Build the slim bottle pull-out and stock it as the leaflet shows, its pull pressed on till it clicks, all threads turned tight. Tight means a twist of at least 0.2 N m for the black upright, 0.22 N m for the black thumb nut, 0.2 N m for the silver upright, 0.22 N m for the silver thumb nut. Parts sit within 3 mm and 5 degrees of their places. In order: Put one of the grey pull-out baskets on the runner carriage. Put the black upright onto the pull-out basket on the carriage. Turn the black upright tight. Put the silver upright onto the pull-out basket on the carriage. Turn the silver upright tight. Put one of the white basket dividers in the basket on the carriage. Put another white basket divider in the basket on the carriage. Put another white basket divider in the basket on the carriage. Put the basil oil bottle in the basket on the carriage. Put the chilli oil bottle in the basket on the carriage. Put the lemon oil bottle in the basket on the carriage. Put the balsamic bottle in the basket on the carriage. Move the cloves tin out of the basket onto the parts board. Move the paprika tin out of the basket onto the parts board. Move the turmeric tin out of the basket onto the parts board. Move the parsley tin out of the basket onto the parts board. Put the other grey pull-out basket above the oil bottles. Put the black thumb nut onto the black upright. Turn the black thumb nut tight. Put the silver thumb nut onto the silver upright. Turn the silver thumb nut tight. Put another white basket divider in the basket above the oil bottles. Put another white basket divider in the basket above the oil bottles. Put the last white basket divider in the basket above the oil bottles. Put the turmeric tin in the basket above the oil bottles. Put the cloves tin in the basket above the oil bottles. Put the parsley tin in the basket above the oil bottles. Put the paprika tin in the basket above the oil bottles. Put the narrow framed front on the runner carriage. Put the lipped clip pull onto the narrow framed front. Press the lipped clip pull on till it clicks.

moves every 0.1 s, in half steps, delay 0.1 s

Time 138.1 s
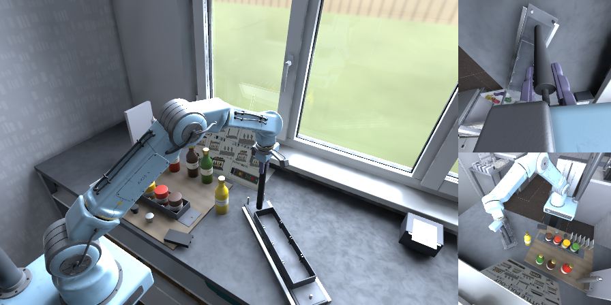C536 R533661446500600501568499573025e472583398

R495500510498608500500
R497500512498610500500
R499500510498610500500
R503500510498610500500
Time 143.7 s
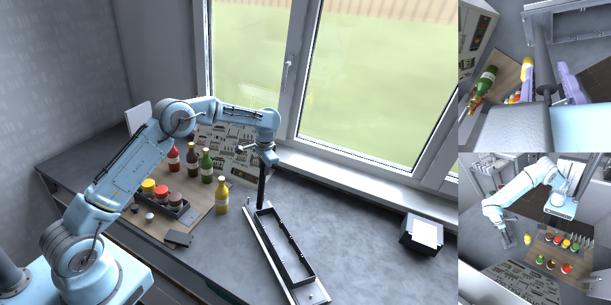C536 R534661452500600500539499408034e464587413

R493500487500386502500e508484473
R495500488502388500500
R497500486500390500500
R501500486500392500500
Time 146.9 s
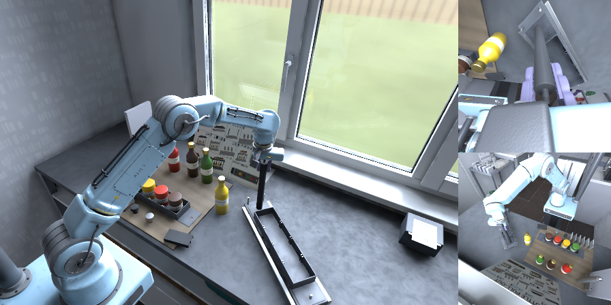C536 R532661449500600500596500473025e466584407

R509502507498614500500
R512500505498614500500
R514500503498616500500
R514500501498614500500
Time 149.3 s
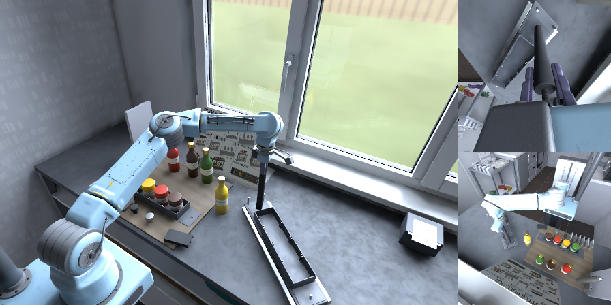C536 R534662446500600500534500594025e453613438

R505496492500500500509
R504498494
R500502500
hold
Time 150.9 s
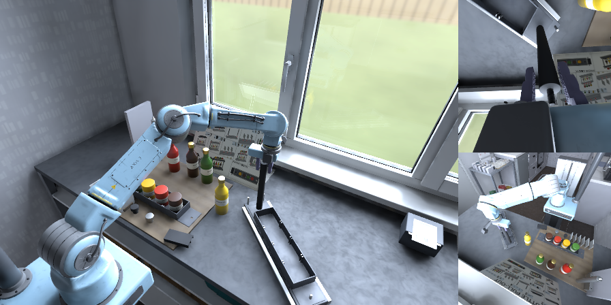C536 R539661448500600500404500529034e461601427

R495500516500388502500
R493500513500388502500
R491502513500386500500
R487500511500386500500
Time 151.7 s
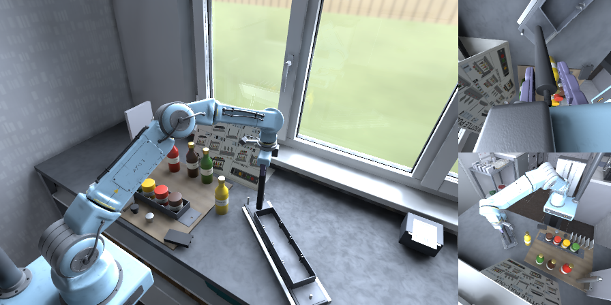C536 R536661452500600500475500403034e464592418

R484500495500386500500
R487500493500386500500
R489498489500388500500
R493500487500388500500
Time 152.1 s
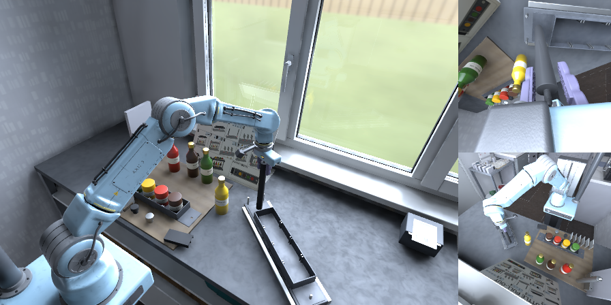C536 R532661451500600500567499425034e464586412

R495500486500390502500
R497500486500390502500
R501500486500392500500
R505500486500392500500
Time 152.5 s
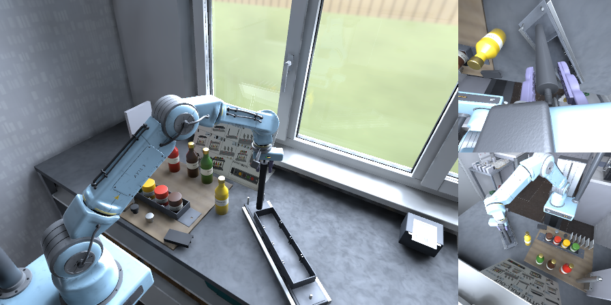C536 R531661448500600500600500500034e468583404

R507500489502394500500
R509500491502396502500
R511500491500398500500
R512500495500398500500
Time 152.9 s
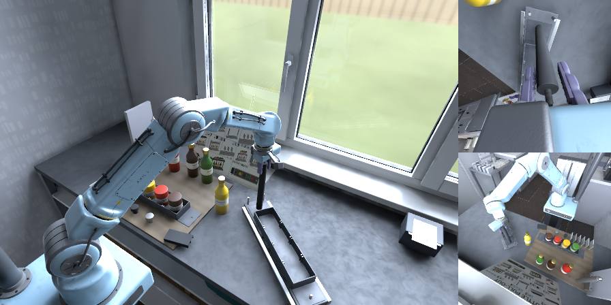C536 R533661445500600500568500573034e472582397

R512500497500410500500
R508500503500450500500
R502500506500484500500
hold
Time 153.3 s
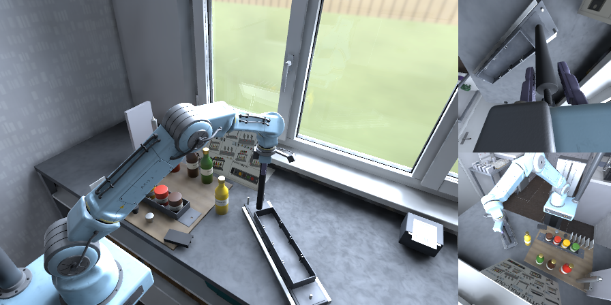C536 R535661445500600500514500599034e476584394

hold
R500500502500502500466
hold
hold
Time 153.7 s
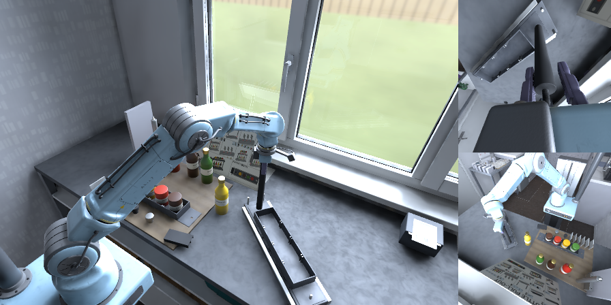C536 R535661445500600500513500599033e476584394

hold
hold
hold
R498500502500514500500
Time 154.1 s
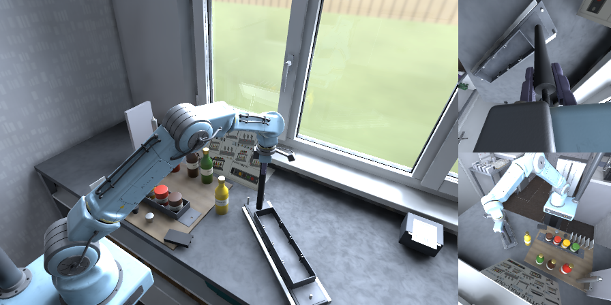C536 R535661445500600500513500599025e476584394

R494500502500552500500e487496517
R492502503500588500500
R490502505500602500500
R491500507500608500500
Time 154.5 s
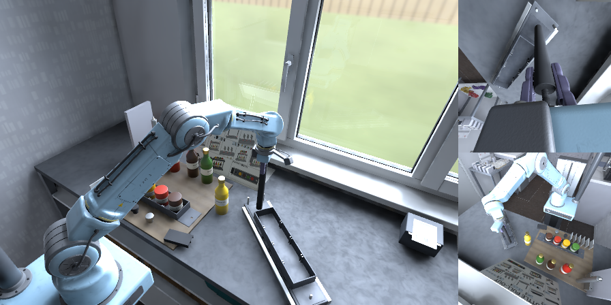C536 R534661446500600500548500588025e473583397

R493500507500608500500
R495500510500608500500
R497500510500608500500
R499500510500608500500
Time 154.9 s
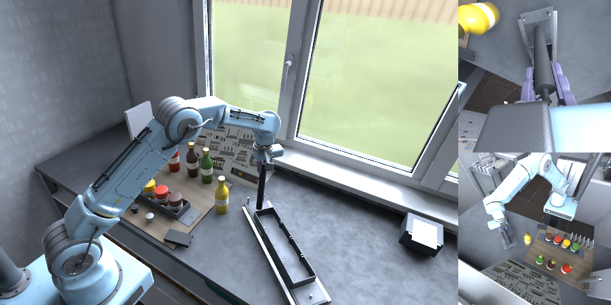C536 R532661448500600500597500525025e469583403

R503500510500610500500
R505502508498612498500
R507502509498612498500
R509500507498614498500
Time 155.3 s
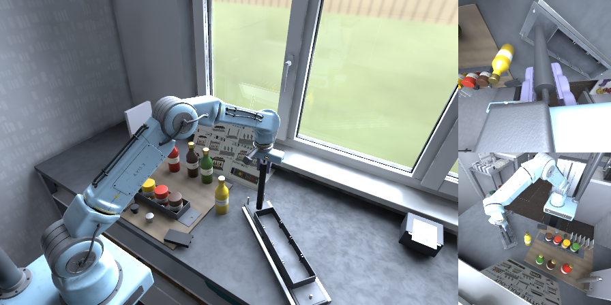C536 R532661450500600500583500445025e466585409

R512500503498614500500
R514500501498612500500
R514500499498616500500e491526533
R514500495498614500500
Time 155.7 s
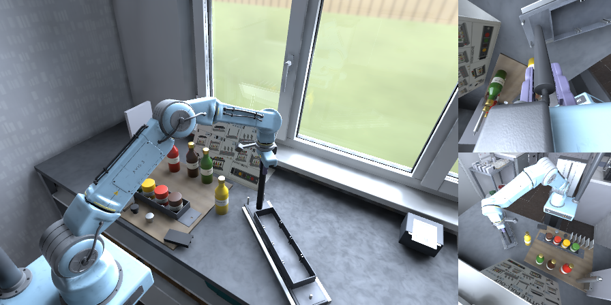C536 R534661452500600501512501401025e464590415

R515500493498612500500
R513500491498614500500
R513500489498614500500
R511500487498614500500
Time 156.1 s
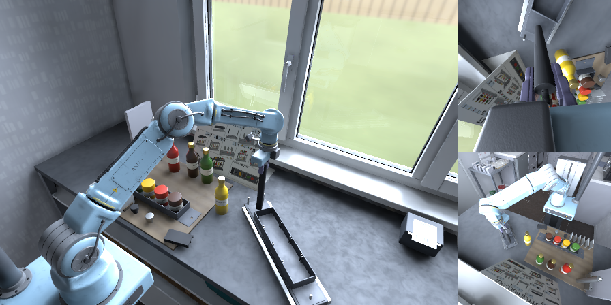C536 R537661451500600501432500427025e462594421

R509500485498612500500
R505500484498612502500
R503500482498614502500
R501498484498612502500
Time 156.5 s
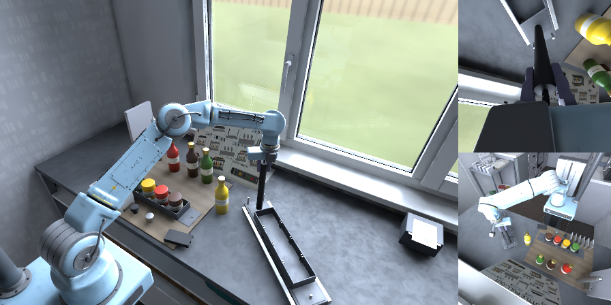C536 R538662449500600501400500505025e460599426

R499498484498612502500e488530525
R497498486500614502500
R495498486500614500500
R493498487500616502500
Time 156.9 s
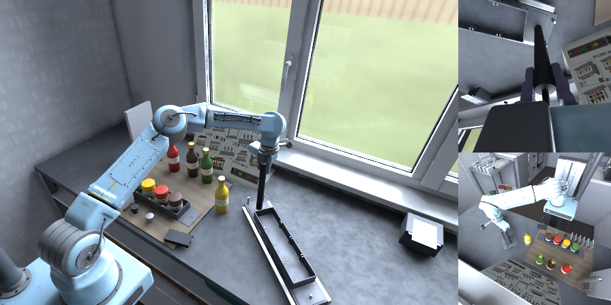C536 R537662447500600501437499578025e457604431

R491498489500620502500
R493498493500618500500
R494498496500586500500
R496498496500538500500
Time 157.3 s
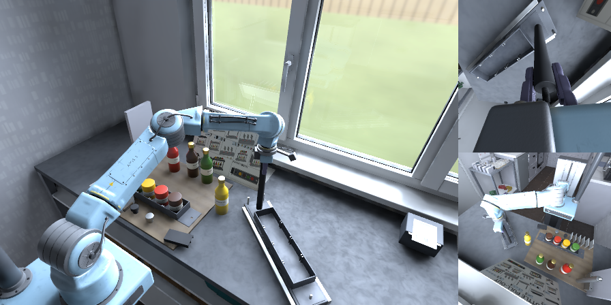C536 R535662446500600500517500598026e454611437

R498498496500512500500
hold
R500500494500502500510
R500500496500502500509
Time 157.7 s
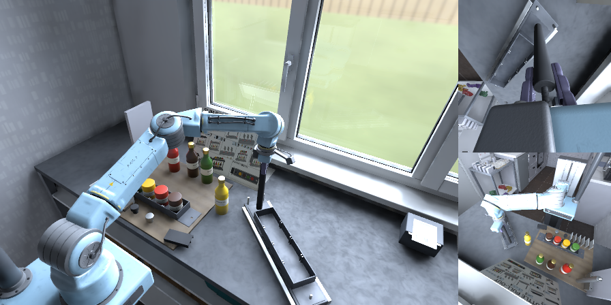C536 R534662446500600500533500595025e453612438

hold
R498500500
hold
R500500500
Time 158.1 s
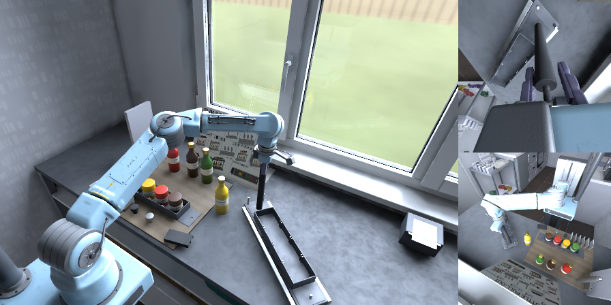C536 R534662445500600500533500594034e453612438

hold
hold
hold
R498500496
R498500494500494500500
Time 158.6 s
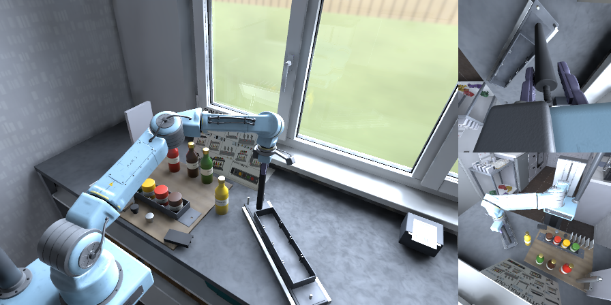C536 R534661445500600500533500594034e453612438

R502500496500466500500
R508500499500436500500
R512500499500424500500
R510500501500428500500
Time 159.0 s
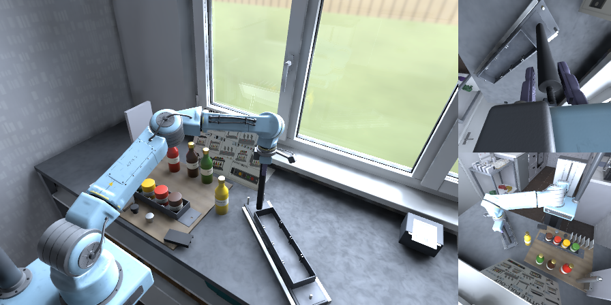C536 R535662445500600500508500600034e454609436

R504500504500456502500
R502500506500484500500
hold
hold
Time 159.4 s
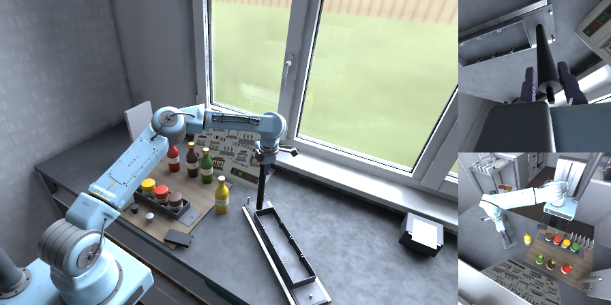C536 R536662445500600500473500596034e456606433

hold
R500500500500502500466
hold
hold
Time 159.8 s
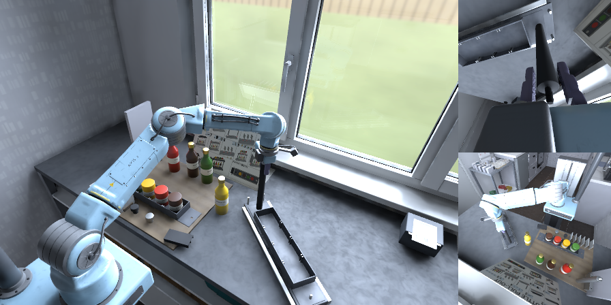C536 R536662445500600500474500597030e456606433

hold
hold
hold
R500500494500506500500
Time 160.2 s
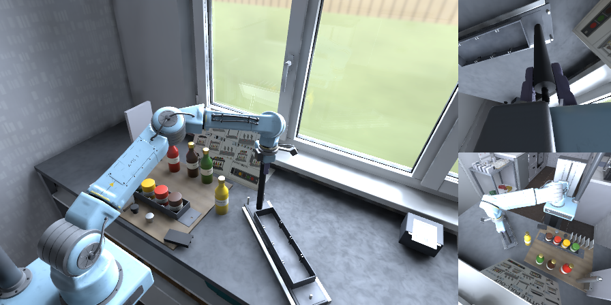C536 R536662446500600500474500596025e456606434

R497498492500534500500e495516512
R495498492500566500500
R494498494500580500500
R494498496500578500500
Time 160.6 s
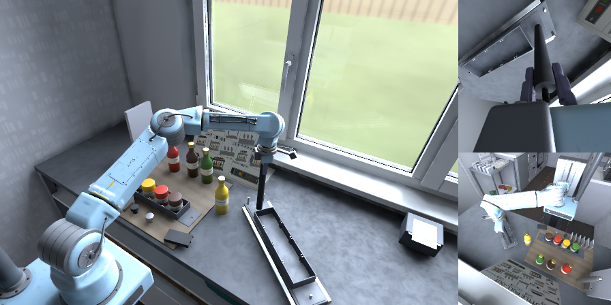C536 R535662446500600500503500600026e454609436

R496498496500552500500
hold
hold
R500498494500504500510
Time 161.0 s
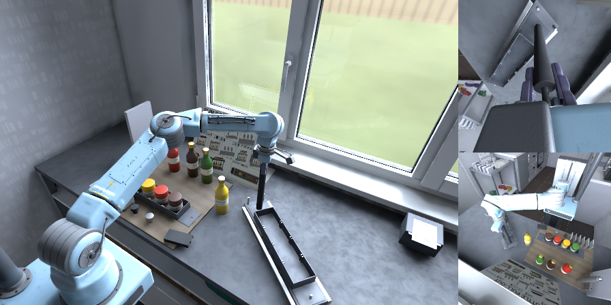C536 R534662446500600500531500595025e453612438

R500498494500504500509
R500500498
hold
hold
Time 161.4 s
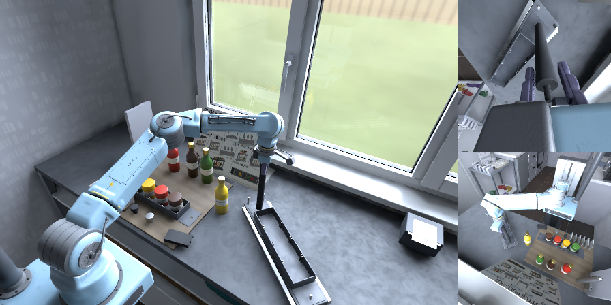C536 R534662445500600500532500595034e453612438

hold
hold
R500484498
R498466494
R498438494
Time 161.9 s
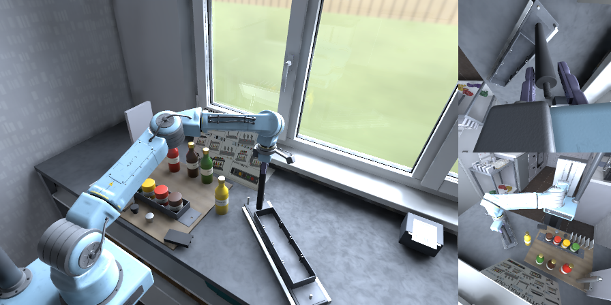C536 R534659445500600500533500595034e453612437

R498420500500496500500
R491414507500476500500
R481422517500452500500
R472454526500434500500
